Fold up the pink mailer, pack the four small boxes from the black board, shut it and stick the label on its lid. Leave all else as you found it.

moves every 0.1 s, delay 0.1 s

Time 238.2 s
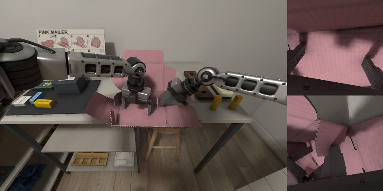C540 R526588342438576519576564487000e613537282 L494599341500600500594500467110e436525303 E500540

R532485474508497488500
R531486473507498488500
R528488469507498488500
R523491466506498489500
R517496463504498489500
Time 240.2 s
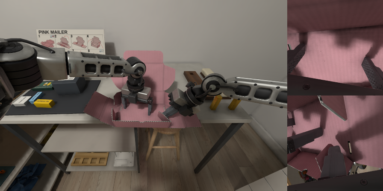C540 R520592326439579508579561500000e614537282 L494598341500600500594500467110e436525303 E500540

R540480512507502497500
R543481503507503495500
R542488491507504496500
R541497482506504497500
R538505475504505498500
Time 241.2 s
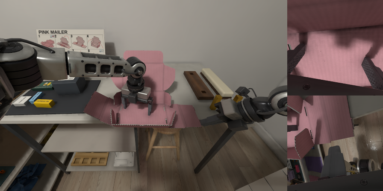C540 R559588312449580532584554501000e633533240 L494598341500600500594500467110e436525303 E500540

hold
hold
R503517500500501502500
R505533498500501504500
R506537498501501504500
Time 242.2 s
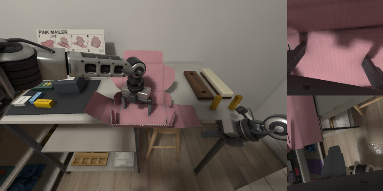C540 R562606316443575533580560501000e632536246 L494598341500600500594500467110e436525303 E500540

R495490519
R492478507501500502500
R491469502499499504500
R488466502497498507500e501493500
R484461504496497509500e500492506
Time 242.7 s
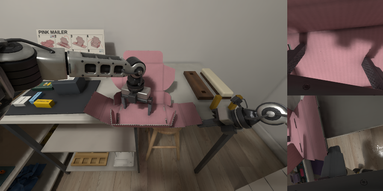C540 R559596322439572533577564501000e631535248 L494598341500600500594500467110e436525303 E500540

R481459505494496510500
R477462505491495510500
R473468504489494509500
R468473504488494507500 L499510498499501500500
R464478504489495504500
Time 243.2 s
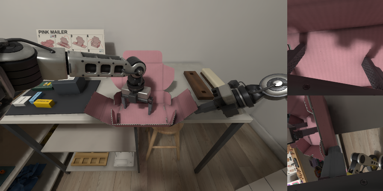C540 R547577324426565516565576497000e628533258 L494598341500600501595500468110e436525303 E500540

R460484504490496502500
R461489504491497500500
R476482505492504497500
R493472505492512494500
R501478505492515493500
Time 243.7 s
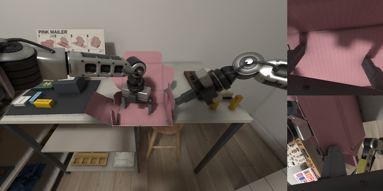C540 R531567325426567505566573483000e622529271 L495598341500600501595500468110e436525303 E500540

R502491506493516493500e497482502 L499506498
R502499506492516492500e496485504 L499487499499502500500
R502500505492516492540e495487505 L499465499500502500460
R502501504493516492540 L495455501503499496460
R503502504493516492540 L489461501505496493460
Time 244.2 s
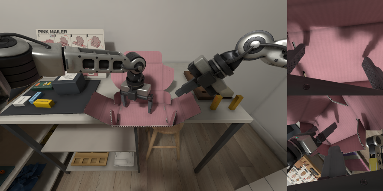C540 R531562328440579514566559454021e619521273 L494589340501600501594500467093e433518301 E500540

R502502505492516492540 L484470503507493490460
R503502505492516492540 L481474504508491488460
R503503505492515492534 L477475504508490487460
R503503505493515492500 L473477504509490487500
R502503504493516492500 L471483504509490486500e456499474
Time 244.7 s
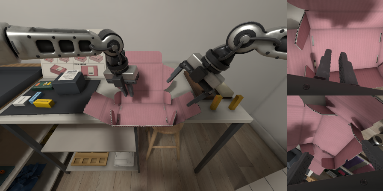C540 R533563330457589517557541429108e614515278 L484573342519597517597484480000e411514292 E500540

R502503503492516492500 L469491504509490486500
R502504503492516492500 L464497505509491487500
R502504503493515492500 L459501505509491487500
R501504503493515492500 L456502505509491487500
R501504504492516492500e481488512 L456502505510491487500
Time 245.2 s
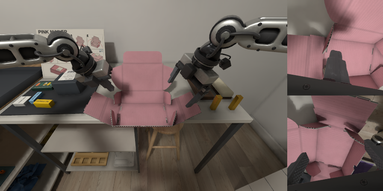C540 R534565332476596515538523410108e606509284 L465570344537585538592462493000e388521273 E500540

R500506505492516492500 L456501505510490487500
R499508505493515492500 L457502504509490487500
R498509503493515492500 L463507504507492486500
R498510502493515492500 L472515503506494486500
R498518502494512493500 L484531502503497485500
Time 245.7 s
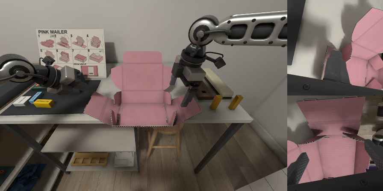C540 R534569334494600505512506401108e595506291 L443572346549566557581441499000e377530253 E500540

R497525503495509495500 L493541501501499484500
R498519502 L497530501500499490500
L498511500
R501500500501500500500
hold
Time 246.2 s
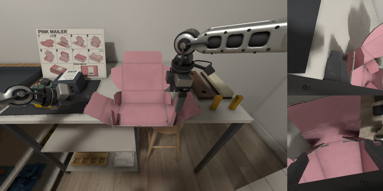C540 R533577335500600500501500400108e591508294 L440585347558555560569428500000e376535252 E500540

R500500500
hold
hold
L501500499
hold
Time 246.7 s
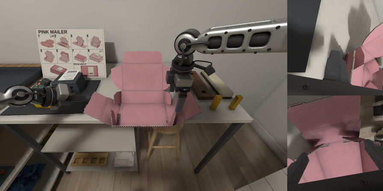C540 R533577335500600500501500400108e591508294 L440585346558556560570428500000e376535252 E500540

hold
hold
R500506505 L505502501500500498500
R500512508 L510503502500499496500
R500513506499499500500 L512504503500499495500
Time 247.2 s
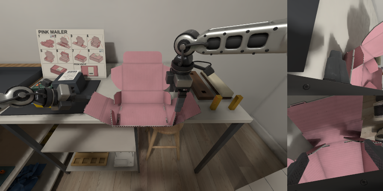C540 R533579337500600500501500400108e590509295 L442585347559554560568426500000e377535253 E500540

R500509502 L511504502500500495500
R498506500500500500500 L507502501500500497500
R497507499500500500484 L504500500e501495504
R496508499 L509495500e501493504
R495510498499500500479 L516489500e502492507
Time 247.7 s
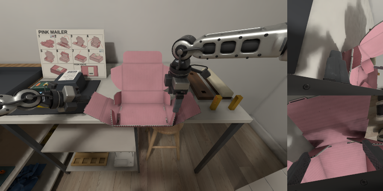C540 R532581338500600501502501400091e589511296 L447586347561551560564423500000e378535256 E500540

L519484500e502489508
R497509498498500500500 L518481501500500500520e503488507
L516485501e504489507
L516491501500500500533
L517495501
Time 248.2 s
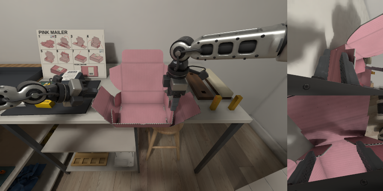C540 R531581338500600502501502400078e589511297 L456578347561551561564424500045e379529260 E500540

L520497501500500500511
R498511498 L524500500
R497513498498500499481 L528502500
R496515497 L531505500
R496517497497501500468 L530508501
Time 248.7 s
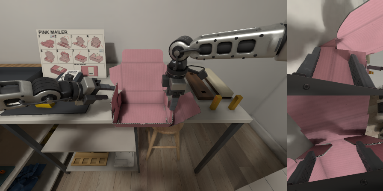C540 R530582337500600502501502400057e588511297 L469578347561551561565424500056e384531268 E500540

R496515498e495503503 L526509501500500502500
R497513499498500500492 L520507500500500505500
R499514499 L512504500
hold
hold
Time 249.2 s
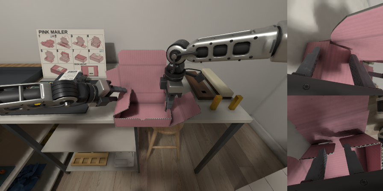C540 R528584337500600501500501400034e586511298 L477580348558554561568427501056e388535274 E500540

R501511499498500499493
hold
hold
R501509499499500500500
hold
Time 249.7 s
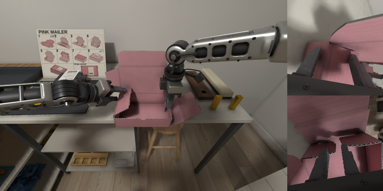C540 R528584337500600501500501400024e586511298 L477580348558554561568427500056e388535274 E500540

hold
R502510500503500500500
R503510501508500500495
R504510502510500500500
R503508502510500500500
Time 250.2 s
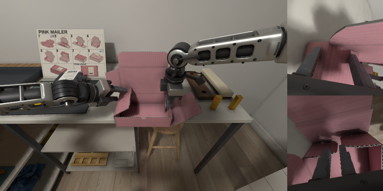C540 R528585338499599511501511401017e588510297 L477580348558554561568427500056e388535274 E500540

R503508502506500499500
hold
hold
R502507500499500500500 L505506500499501507500
L508508499499500514500
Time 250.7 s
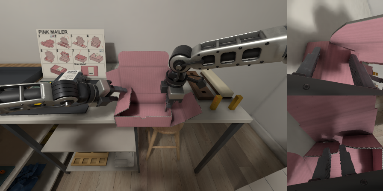C540 R529585338499598518501518402017e590509296 L478581348556556561570429500057e389534275 E500540

L508509499500500517500
L505509499500501517497
R501508500 L504509500499501516500
L503509500499500516496e516487516
L503510500499501516500
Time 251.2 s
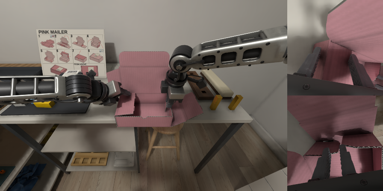C540 R529585338499598518501518402018e590509296 L480583347536570562589454501052e396529284 E500540

L502511500499501517495
L501512500498500517500
L501512501498500516494
L499512502499501515500
L498513501499501514493
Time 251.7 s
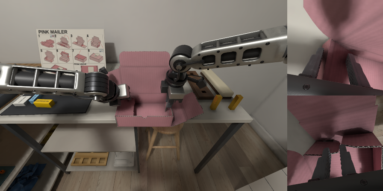C540 R529585338499598518501518402018e589509296 L480587348514578561598482501043e407525292 E500540

L497514502499500514500
L498514502499500514494
L496515502499500511500
L495516502498500506496
L493512502498500503500
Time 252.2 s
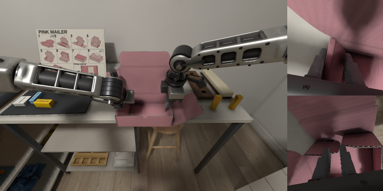C540 R529585338499598518501518402018e589509296 L478593348498579561600502501030e414524296 E500540

L492506501499500502494
L490501501
L488499501500499501493
L488498502
L489498502
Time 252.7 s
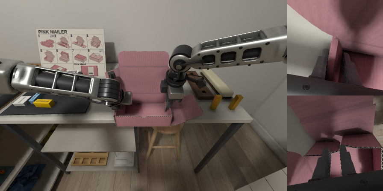C540 R528585338498598518501518402018e589509296 L476593348499579561600501500024e412524295 E500540

L495502502
L500506502499499502490
L501506502499500501490
L500504501500500500490
L500503500500500501490
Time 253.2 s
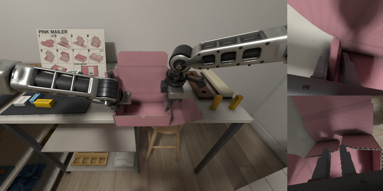C540 R528585339499598518501518402018e590509296 L475593349499579561600500501022e412525295 E500540

L500503500499500501490
L500503500499500502500
hold
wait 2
L501504500499500503510
L501505500499500503504
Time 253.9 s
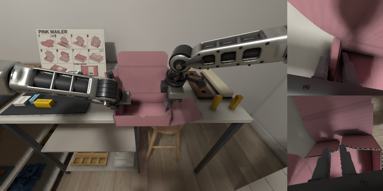C540 R528585339499598518501518402018e590509296 L475593349499579561600500501020e412525295 E500540

L499503500499500503500
L496497500500500502495
L494495500
L493497501
L497501502
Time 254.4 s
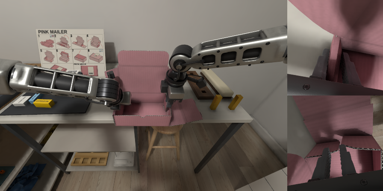C540 R528585339499598518501518402019e589509296 L475593348498580560600502500024e411524294 E500540

L502505502500499501476
L503505501500499500500
L503503500
L503502500499500500500
hold
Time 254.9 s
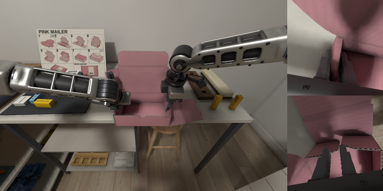C540 R529585339499598518501518402018e590509296 L475594348499580560600501501009e411525295 E500540

L502501500
hold
L502501500500500501497
L501505500
L501510500
L500513500499500500506
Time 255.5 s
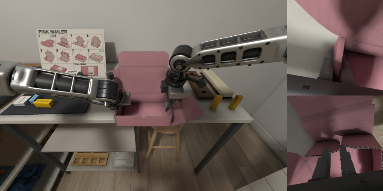C540 R529585339499598518501518402018e589509296 L475594349499579561600501501009e411526295 E500540

L500516499
L500516500
L500517500500500501500
hold
hold
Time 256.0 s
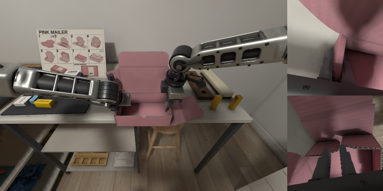C540 R529585339499598518501518402018e589509296 L475596349499581559600501501010e412527295 E500540

hold
L500516501501500502510
L500516501501500503504
L500515501502500503500
L500514501
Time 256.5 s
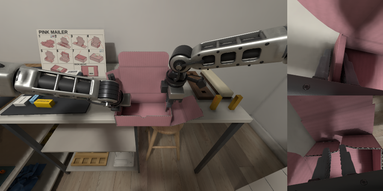C540 R529585339499598518501518402018e589509296 L475596349497581558600503500013e412526296 E500540

L501509501502500499500
L501505501502500497487
L500504502503499498500
R502504499
R505485499
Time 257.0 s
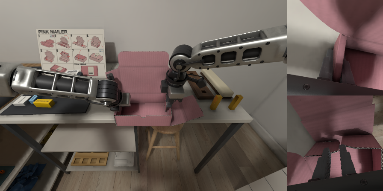C540 R529585339499598518501518402018e589509296 L475596348500582558600500501009e411526295 E500540

R509466499500500499482
R510468501504494499500
R511485502507489499500
R512497504508485499500
R512499504509484498500
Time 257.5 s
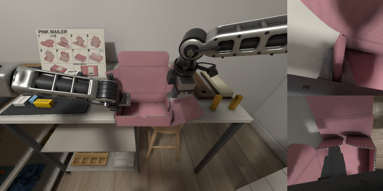C540 R534574339498597526515526405000e597505290 L475596348500581558600500501009e411526295 E500540

R513500503510484498500e518500487
R515500503511484498500e520501485
R516500504510484499500e522504484
R516500504510484499500
R516500503510484498500
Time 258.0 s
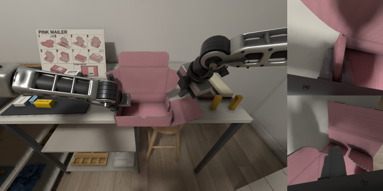C540 R542574341490590542543542420000e608507282 L475597348500581558600500500009e411527295 E500540

R516500502510484498500
R515499503510484498500
R515499503510484499500
R515499503510484499500
R516500502510485498500
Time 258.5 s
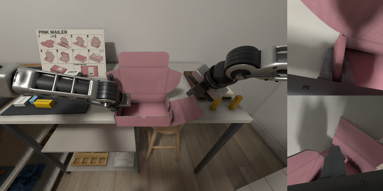C540 R550573342478581554564554446000e619514271 L475597348500581558600500500009e411527295 E500540

R515500502510484498500
R515499502510484498500
R515499502510484499500
R514500502510484499500
R513500502510484498500
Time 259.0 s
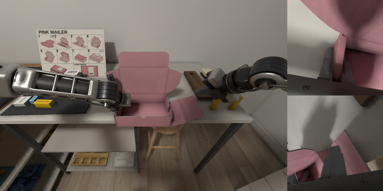C540 R558573343463571560577559478000e627521258 L475597348500581558600500500009e411527295 E500540

R510502501510485499500
R511512500508488502500
R512525500505492506500
R509535499503496509500
R505541498501498511500e502518499
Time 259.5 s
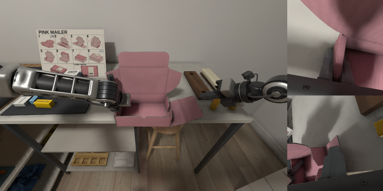C540 R564581343447560560575566500000e630528252 L475597348500581558600500500009e411527295 E500540

R503534498501500509500 Le502501501
R502517500
hold
hold
hold
hold
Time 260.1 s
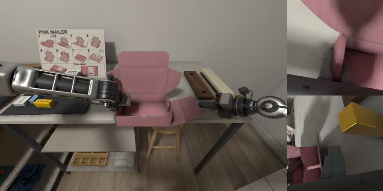C540 R565590342442555560569572500000e630532252 L475596348500581558600500501009e411526295 E500540

hold
R499500500
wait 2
R500501500
hold
R499501501
R491504504499500504500
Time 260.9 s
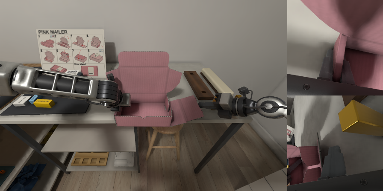C540 R564590342442555560569572500000e630532252 L475596348500581558600500500009e411526295 E500540

R481504507500500507500e496510512 Le499504500
R475490508500499505500e496504512
R473473508e496491515
R475468509e494484514
R479476508500500500520e495486513
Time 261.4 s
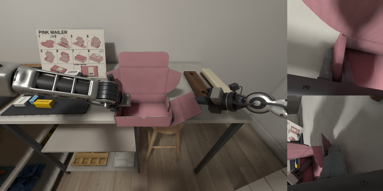C540 R552582346438551560565576501000e628531259 L475597348500581559600500501009e412526295 E500540

R484485508e494490513
R485491507499500501540
R483495505499500501540
R480497502500500500540
R476499500500500500540
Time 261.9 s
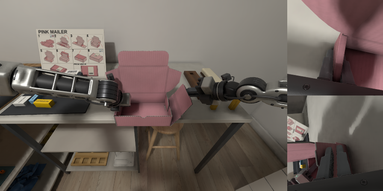C540 R543577348438552559564576501038e624526266 L475596348500581558600500501009e411525295 E500540

R473502500500501500518
R470506501
R469507501500500500500
R474508500500500498500
R480507500500500495500
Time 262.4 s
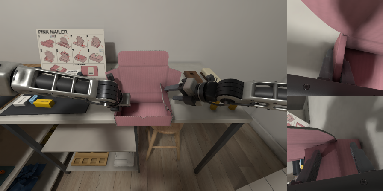C540 R528579348439552560565576500056e619533275 L475596348500581558600500501009e411525295 E500540

R488505500
R496503500500499498500
hold
hold
R496505499499499494500
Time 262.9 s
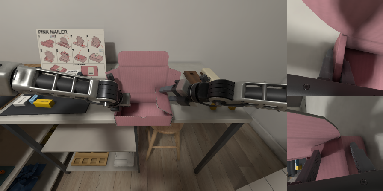C540 R526580348442554560568573501057e617533278 L475596348499581558600500501009e411525295 E500540

R495508499499499487497
R495509499499499484500
R495510499499499484500
R496510499499499484500
R496510499499499484497
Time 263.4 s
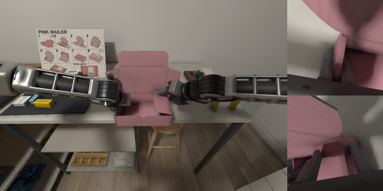C540 R524582348459568561586552501054e611529285 L475596348499582558600500501009e411525295 E500540

R497510500499499483500
R498511500499499484495e478488517
R499512500499500484500
R499512500499500484493 L501504501
R501512501498499485500
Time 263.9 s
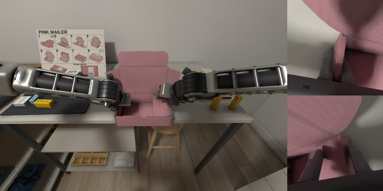C540 R524586348482577562597523500044e600523293 L474597348499582558600500502009e412526295 E500540

R501513501498499486493
R502513502499500486500
R501514502499499487494
R503516502498499490500
R504517501498500493495
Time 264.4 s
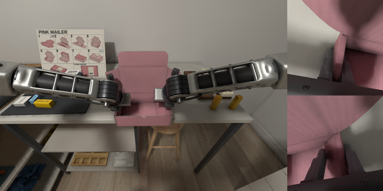C540 R525591349500579561600499501034e590522299 L475597348499581558600500502009e412526295 E500540

R507513501499500497500
R507508500499500499493
R509502501
R511500501499501499493
R513498501
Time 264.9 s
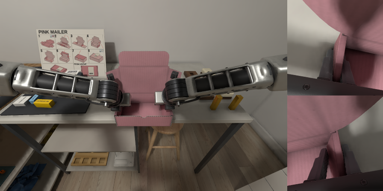C540 R527593349500580561600499502026e592522298 L475596348500581558600499501009e412526295 E500540

R512499501
R507503502
R502506502500501497490
R502506502500501498490
R502505501499501499490
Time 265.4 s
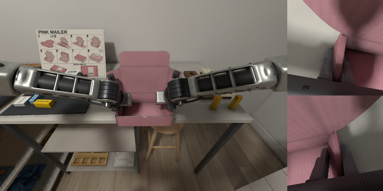C540 R528593349499579561600499502023e592523298 L475596348499581559600500501009e412526295 E500540

R503504501499501499490
R503504500499501498490
L497504501503501500500
hold
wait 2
R502505500499501497510
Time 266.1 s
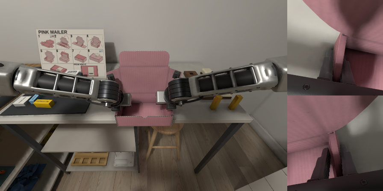C540 R528593349499579561600500501020e593523297 L475596348499581558600500501009e412526295 E500540

R503506500499501496504
R504504501
R505497501500500498493
R507495501
R509496501
